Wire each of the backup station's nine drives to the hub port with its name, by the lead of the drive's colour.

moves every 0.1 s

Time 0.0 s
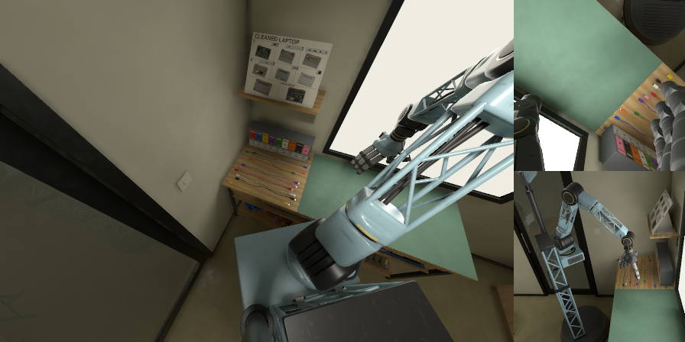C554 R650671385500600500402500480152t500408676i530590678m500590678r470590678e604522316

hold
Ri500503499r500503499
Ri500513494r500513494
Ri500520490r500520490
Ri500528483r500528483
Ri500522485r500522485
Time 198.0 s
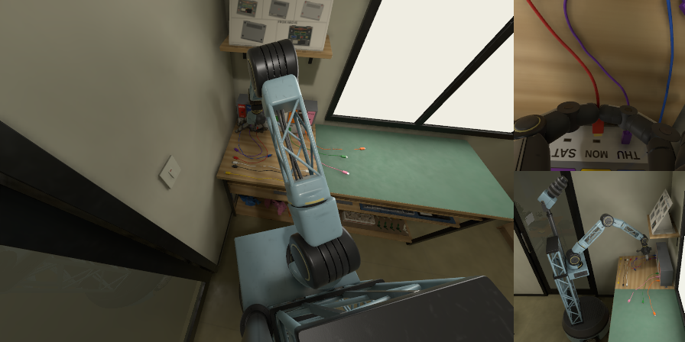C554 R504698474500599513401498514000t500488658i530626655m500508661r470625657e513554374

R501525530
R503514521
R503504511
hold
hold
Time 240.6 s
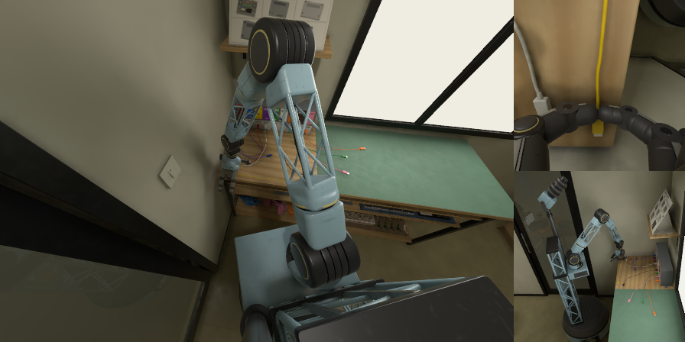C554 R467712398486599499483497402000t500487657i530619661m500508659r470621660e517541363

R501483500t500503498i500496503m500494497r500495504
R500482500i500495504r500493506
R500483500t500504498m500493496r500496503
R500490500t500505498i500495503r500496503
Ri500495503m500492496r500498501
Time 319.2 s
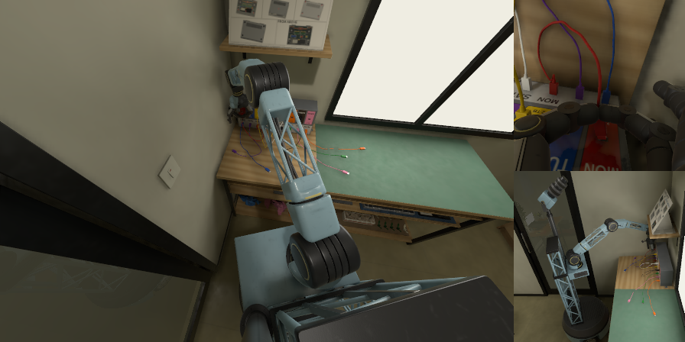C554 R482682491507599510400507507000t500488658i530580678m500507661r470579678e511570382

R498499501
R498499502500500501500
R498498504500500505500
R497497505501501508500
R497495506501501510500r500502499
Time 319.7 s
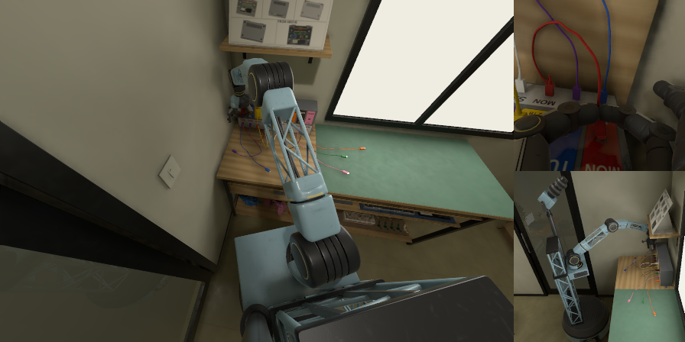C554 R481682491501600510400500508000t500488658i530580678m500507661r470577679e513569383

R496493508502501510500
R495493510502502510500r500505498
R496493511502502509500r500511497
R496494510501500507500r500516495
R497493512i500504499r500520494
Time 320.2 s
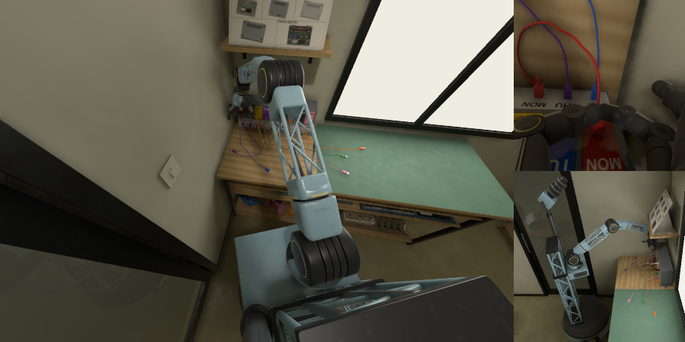C554 R480681493488599510401487510000t500492657i530578679m500507663r470573679e520568385

R497494512
R497494514502500501500i500502499r500506498
R498494516i500503499r500509497
R498494516i500505499r500514495
R499495515i500509498r500521493
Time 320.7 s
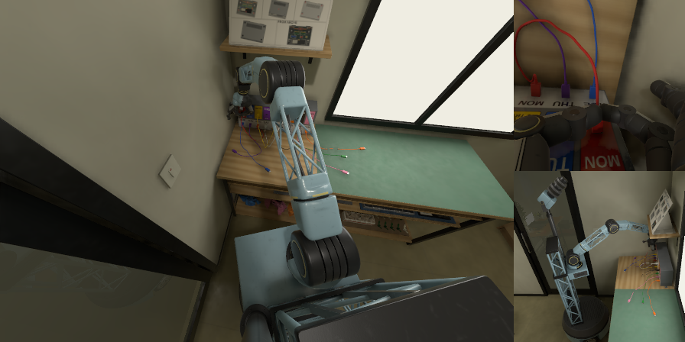C554 R480681494487599510401486509000t500492656i530577679m500507663r470570680e522569386

R499496512i500512496r500523493
R499496506501501498500i500515495
R499496502
R499496502501501498500
hold
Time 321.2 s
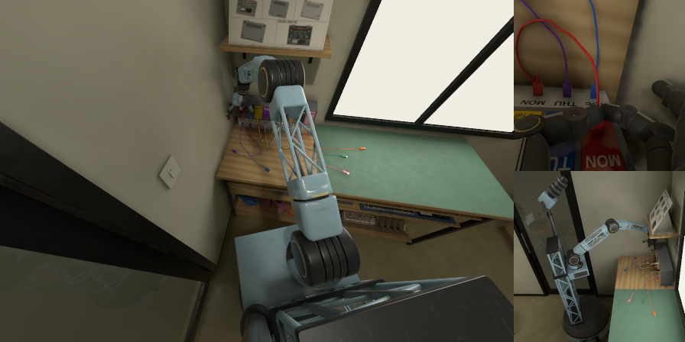C554 R480681493488599511401487509000t500493655i530579679m500508663r470573680e521567384

hold
Rt500500509i500503499m500497499r500509497
Ri500504498m500518508r500514495
Rt500498510i500505498m500519508r500518493
Rt500495510i500506497m500519506r500518493
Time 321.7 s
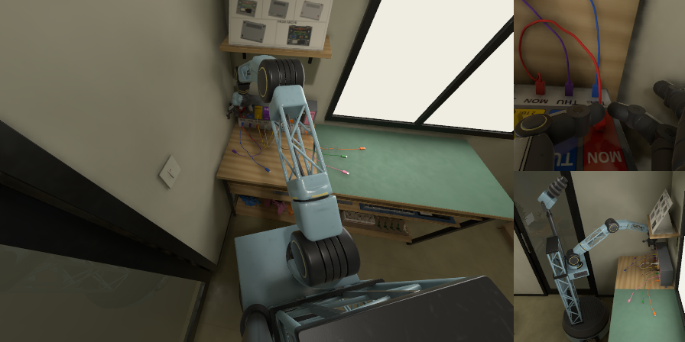C554 R480680494489599511401488510005t500495662i530581678m500524670r470576679e521567384

Rt500493511m500508502r500520493
Rt500489511m500502500r500521493
Rt500484512i500503499r500521493
hold
hold
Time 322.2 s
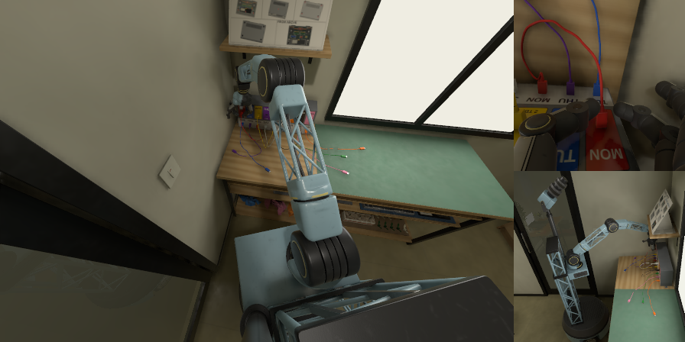C554 R481679494489599512401488510020t500485674i530583677m500529671r470580678e520566384

Rt500486506i500497502m500499500r500499500
Rt500494502i500497502r500497501
Rt500498501i500497502r500496501
R497501499t500484499i500530489m500513499r500530491
R502492495t500479491i500546478m500510493r500551477
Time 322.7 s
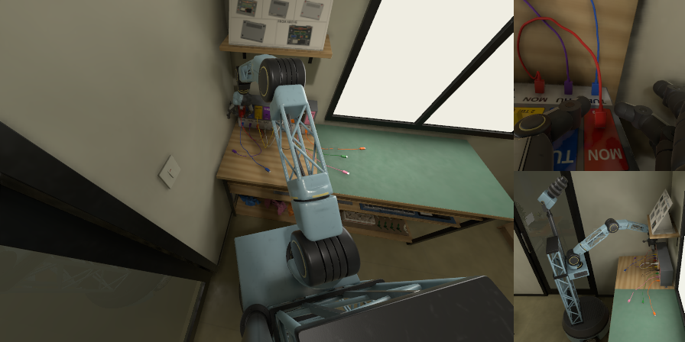C554 R481680494489599512401487510038t500472676i530585679m500533671r470581679e521567384

R506481489499500498500t500484486i500544478m500504489
R507475478500501498500t500495483m500495491
R509478469501503497500t500503487m500491495
R513486466501503496500t500505493m500490499e496462472
R515490469501503496500t500504497m500489499
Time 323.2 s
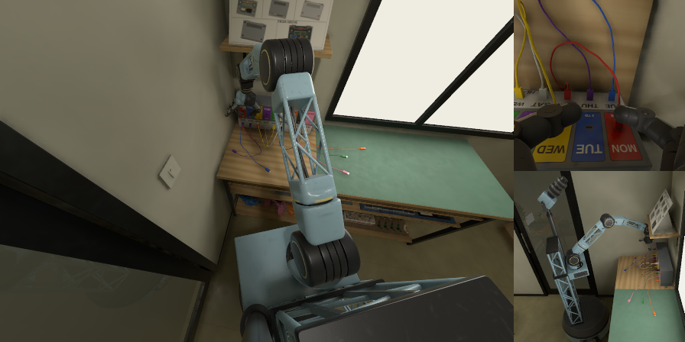C554 R489671482496599513401494515036t500467657i530620661m500526660r470619661e522552375

R515494478501502497500t500503500m500489500
R513496486500502498500t500505502m500495500
R509498494t500507501m500496500
R503500497t500509501
Rt500500499m500499500
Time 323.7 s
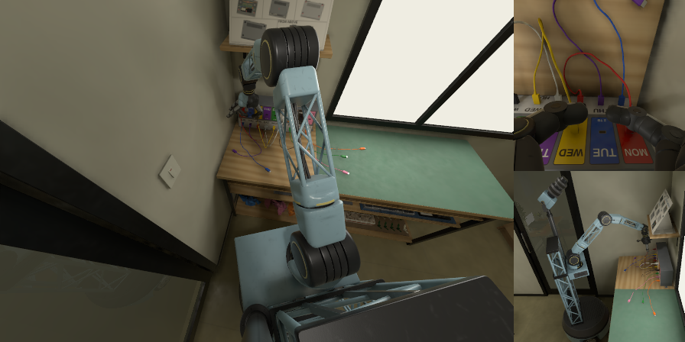C554 R494670477498599514402496518020t500475658i530624657m500518660r470624657e522546369

Rt500505497i500497502m500490495r500497503
Rt500501500i500500499m500499500r500501500
R499500500t500505501i500501499m500501501
R500499498500501500500t500504501
R505499492500506500500t500506497i500499502m500492496r500497502
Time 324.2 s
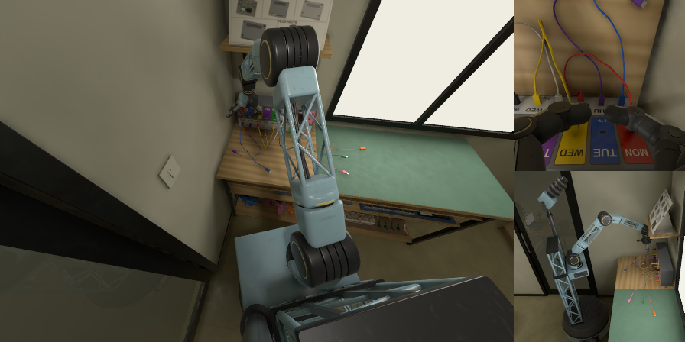C554 R494670476499599513402496519015t500479658i530625657m500516660r470625657e522546369

R513498485500514500500t500511494i500493506m500482490r500494505
R522497474500524500500t500501500i500501500m500502501r500501499
R530496466500531500500i500502498
R533495461500534500500
R534495462499535500500
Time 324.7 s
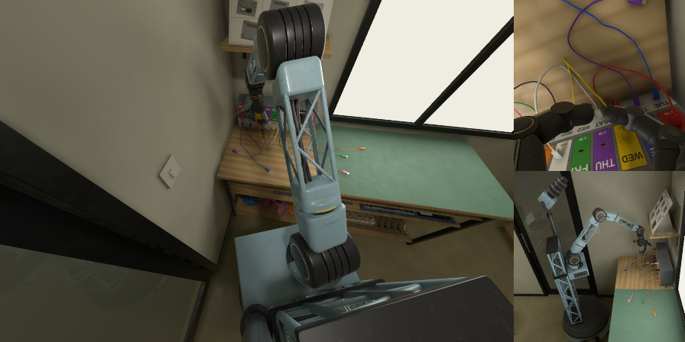C554 R506668461505599513421495561012t500481657i530624657m500516660r470625657e520536359

R533497462499535500500t500499501
R532498462499536500500
R527501462499536500500
R521507463499535500500
R512515465499535499500
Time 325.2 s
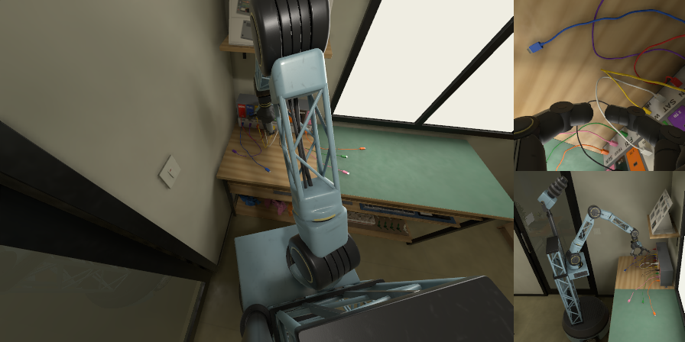C554 R520669442510599508473495596013t500480658i530624657m500517660r470625657e517527347

R505522466498535499500
R497528468498535500500
R493533468499535500500e471512500
R490535468500535500500
R488535468500535500500
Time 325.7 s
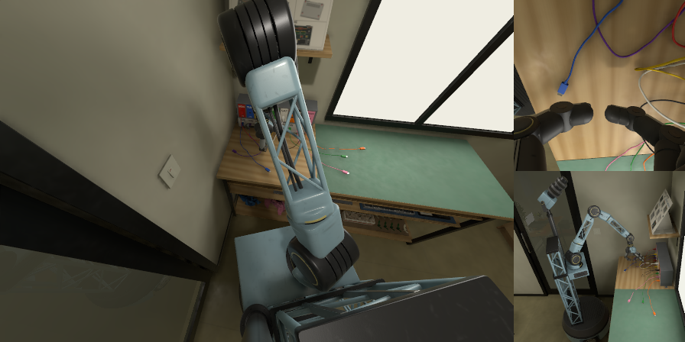C554 R518684425513599499535496594013t500480658i530624657m500517660r470625657e504531346

R489535469499535500500
R491535471499533500500
R492539476500526500500
R495541484500517500500
R498534492500508500500
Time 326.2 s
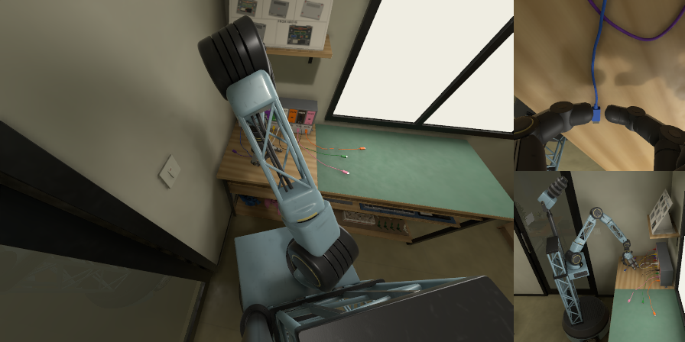C554 R514704413512599493573497569013t500480658i530624657m500517660r470625657e493540350

R499522498
R499509500
R500503500
hold
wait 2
R501501499500499500500
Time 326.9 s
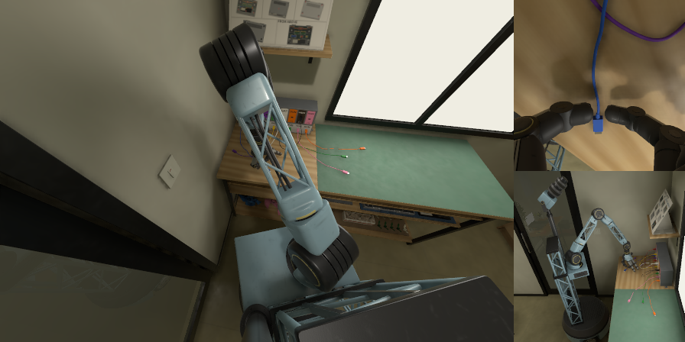C554 R514708412511599493573497568013t500480658i530624657m500517660r470625657e492543353

R502503498500498500500
R503504497500498500500
R503503497500498500500
R502503497500497500500
R502503497
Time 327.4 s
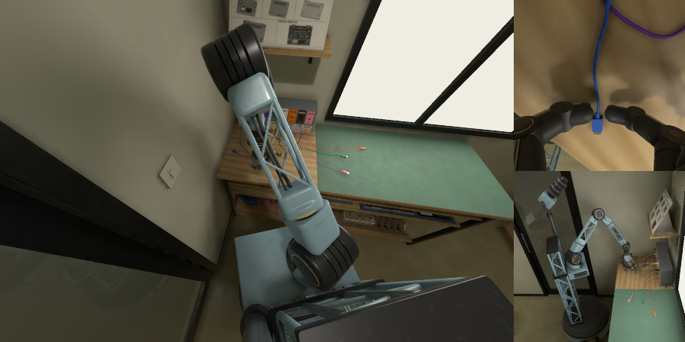C554 R515709411512599493570497571013t500480658i530624657m500517660r470625657e493543354

R502504497500498500500
R502504497500498500500
R502503497
R503502498
R503502499
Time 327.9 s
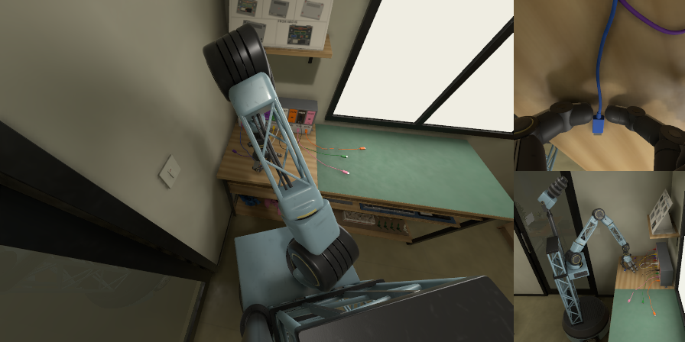C554 R516711410512599494568497573013t500480658i530624657m500517660r470625657e494544354

R502502499
R502503498
R502502498
R503502498
R502502498
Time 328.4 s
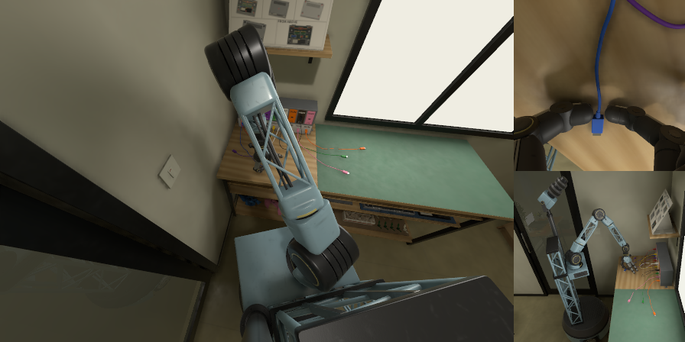C554 R517712409512599494568497573013t500480658i530624657m500517660r470625657e494544355

R502503498
R500500500
hold
R499500501
hold
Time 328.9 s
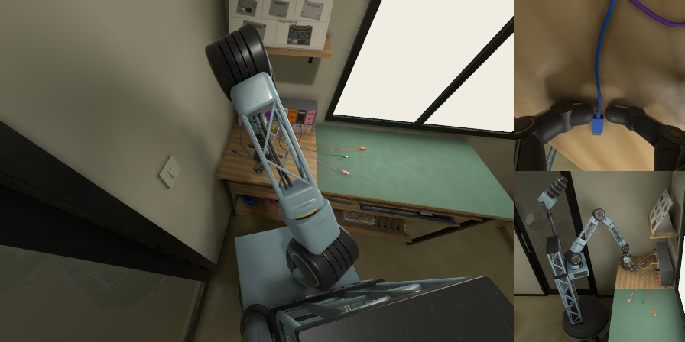C554 R517712409512599494568497573013t500481657i530624657m500517660r470625657e494544355

R500500500
hold
Rt500502500m500498500
R500501500t500505500m500495500
hold
Rt500504500m500495500
Rt500503501m500495500
Rt500503501m500495500
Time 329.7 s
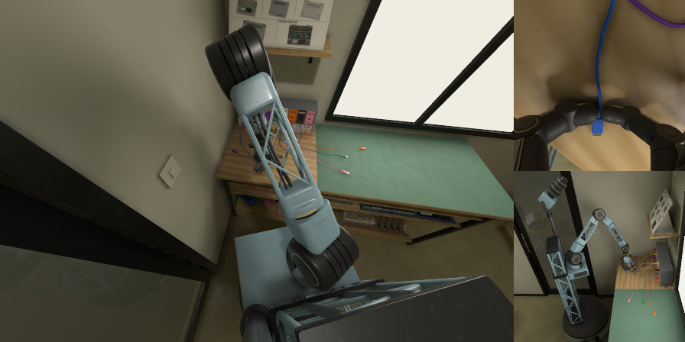C554 R517712409512599494568497573002t500486657i530624657m500511660r470625657e494544355

Rt500503500m500496500
Rt500499500m500495500
Rt500502498i500499501m500494497r500498501
Ri500497503r500496503
Rt500504499i500496504r500496504
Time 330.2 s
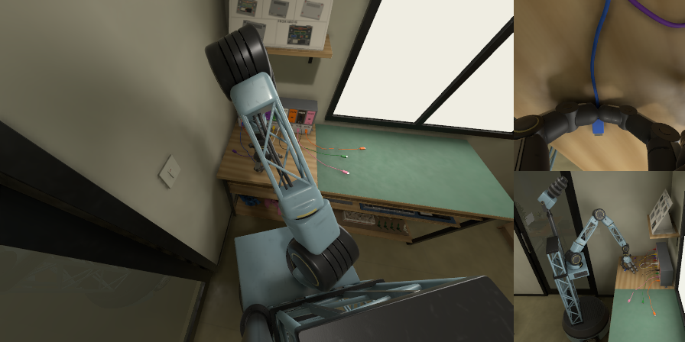C554 R517712409512599494568497573000t500487657i530624658m500508660r470623658e494544355

Ri500495504
Rt500503499i500498502r500497503
R500498500r500499501
R500494500i500499501
R500488500i500500499
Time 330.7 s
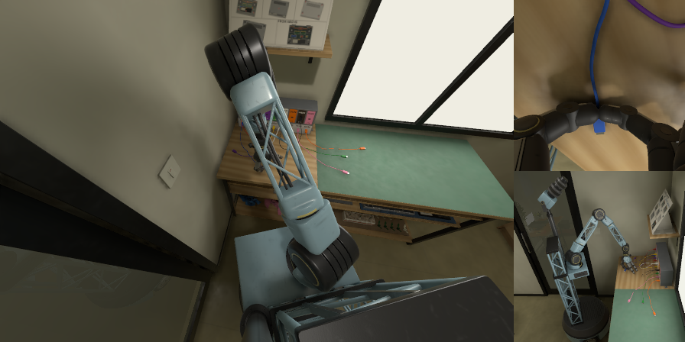C554 R517711409512599494568497573000t500487658i530620661m500508660r470621661e494543354

R500483500i500500499
R500481500t500504498i500499501m500494496r500498501
R500484500i500494504m500493496r500497502
R501491500i500493505m500492496r500497502
Rt500505497i500495504m500491495r500493505
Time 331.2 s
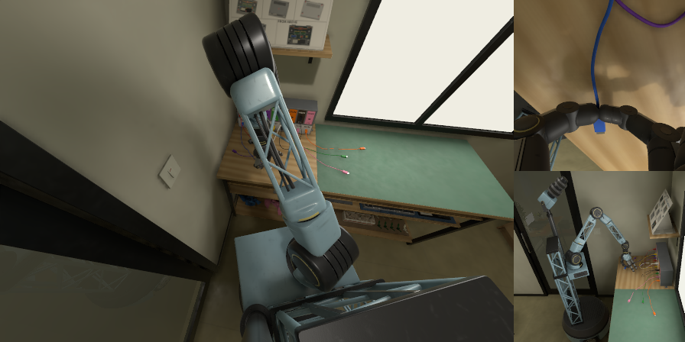C554 R517704409512599494568497573000t500487658i530614665m500508660r470618663e495539350

Ri500495504r500492505
Rt500506497i500494504m500490494r500492505
Ri500496502r500496503
Rr500499501
hold
hold
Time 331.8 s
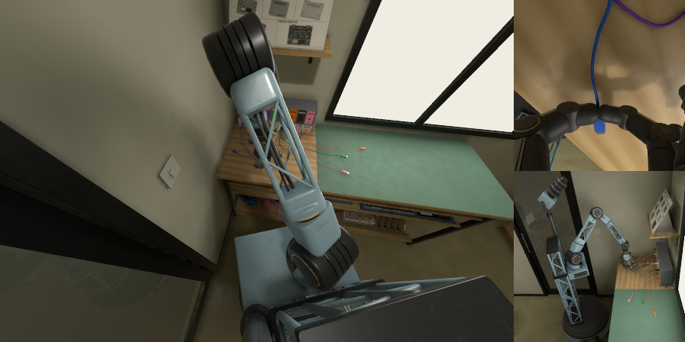C554 R517704409512599494568497573000t500487658i530609668m500508661r470609668e495539350

hold
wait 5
R498488503
R497475507500499500500
R493458514500495501500
R490452520499488500500
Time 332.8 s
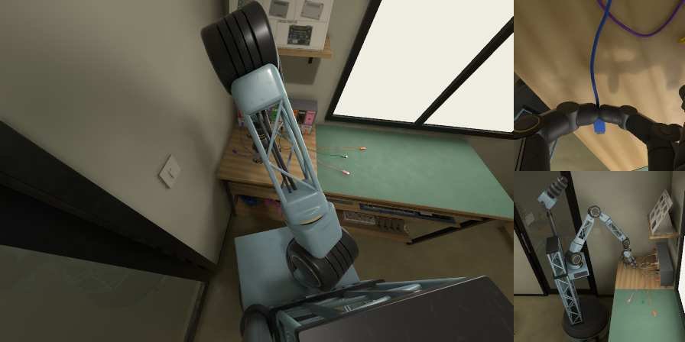C554 R515692413511599494565497576000t500487658i530609668m500508661r470609669e497534345

R487461528499477500500
R485479530499468499500
R485491531499463499500
R485493531499462499500
R484492530499462499500
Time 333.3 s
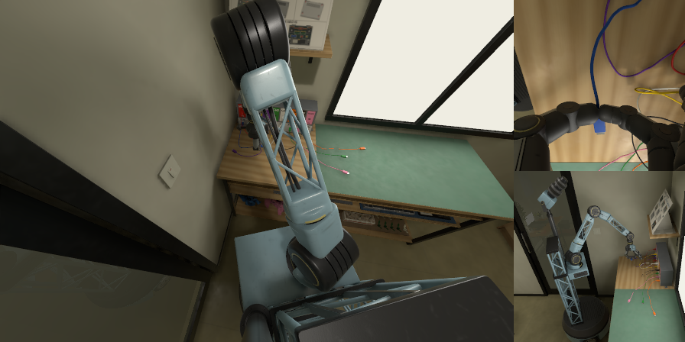C554 R508682429514599500512498599000t500487658i530609668m500508661r470609668e501532345

R484492531499462499500
R485492530500462499500
R485492530501462499500
R485492530501462499500
R484492531500463499500
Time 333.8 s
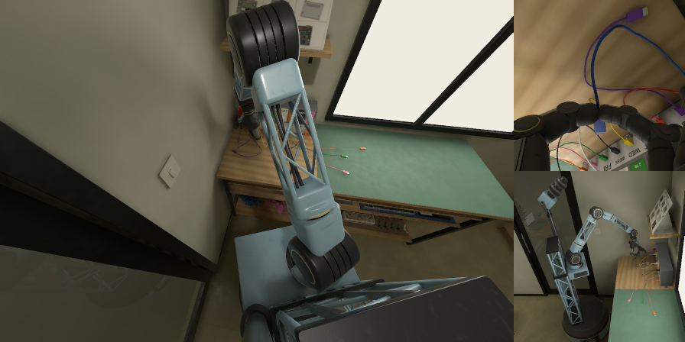C554 R500679444513599509447500585000t500487658i530609668m500508661r470609668e506534351

R485492530500463499500
R485492530501462499500e513505512
R485492530502462499500
R486493531501463499500
R490497537501466499500
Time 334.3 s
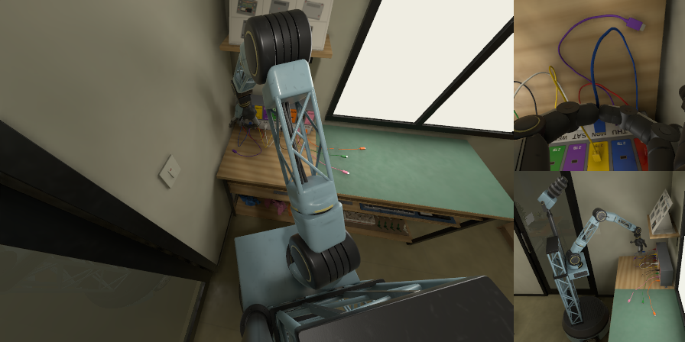C554 R492675460507598516406501534000t500487658i530609668m500508661r470609668e514537359

R494502545501472500500
R499511550501483500500
R505516550
R506515538
R504510524
